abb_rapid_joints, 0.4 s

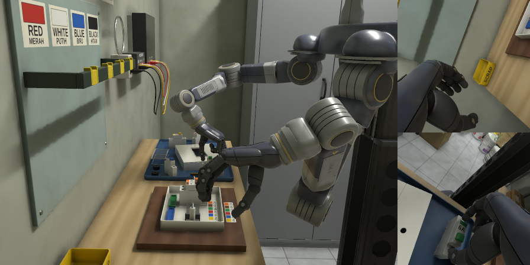R joints 32 81 -102 76 111 -102 -133, 399 -170 74, 0 0 -100, -100 2 0, 35, tips 15 12 125, 15 80 126, 6 43 74, -10 40 66, -22 39 60. L joints 28 26 32 118 39 -106 -73, 415 423 197, 42 27 -86, -84 48 -26, 46, tips 15 -16 124, 21 -77 125, 4 -78 125, -12 -78 122, -27 -80 109. Torso joints 593. Base. Camera 468 980 483, -1 -96 -26, -100 1 2
T_ROB_R: MoveAbsJ [31.8,80.9,-101.8,76.4,110.7,-101.7,-132.7], vmax, fine, tool0;
T_ROB_R: g_MoveTo 35.3;
T_ROB_R: Set_thumb [15.2,11.5,124.7];
T_ROB_R: Set_index [15.4,80.2,125.7];
T_ROB_R: Set_middle [6.3,43.4,73.8];
T_ROB_R: Set_ring [-10.1,40.2,65.8];
T_ROB_R: Set_little [-21.8,39.2,59.5];
T_ROB_L: MoveAbsJ [28.2,25.8,31.8,118.0,39.3,-106.3,-72.8], vmax, fine, tool0;
T_ROB_L: g_MoveTo 46.2;
T_ROB_L: Set_thumb [15.2,-16.3,124.2];
T_ROB_L: Set_index [21.0,-77.5,125.2];
T_ROB_L: Set_middle [4.1,-77.7,124.9];
T_ROB_L: Set_ring [-12.4,-78.4,121.7];
T_ROB_L: Set_little [-27.5,-80.3,109.2];
Set_torso [593.4];
Set_base [0.0,0.0,0.0];

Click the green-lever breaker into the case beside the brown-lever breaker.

T_ROB_R: MoveAbsJ [31.6,80.6,-103.1,76.0,110.5,-100.5,-133.4], vmax, fine, tool0;
T_ROB_R: g_MoveTo 26.3;
T_ROB_R: Set_thumb [15.2,17.2,124.7];
T_ROB_R: Set_index [15.4,71.9,125.7];
T_ROB_R: Set_middle [6.3,44.1,73.2];
T_ROB_R: Set_ring [-10.2,40.3,65.2];
T_ROB_R: Set_little [-21.5,39.3,59.6];
T_ROB_L: MoveAbsJ [28.2,25.5,31.9,118.0,39.4,-105.9,-73.0], vmax, fine, tool0;
T_ROB_L: Set_thumb [15.4,-16.2,124.2];
T_ROB_L: Set_index [21.0,-76.8,125.6];
T_ROB_L: Set_middle [4.1,-77.2,125.2];
T_ROB_L: Set_ring [-12.5,-78.7,121.7];
T_ROB_L: Set_little [-27.4,-80.2,109.2];
Set_torso [595.1];
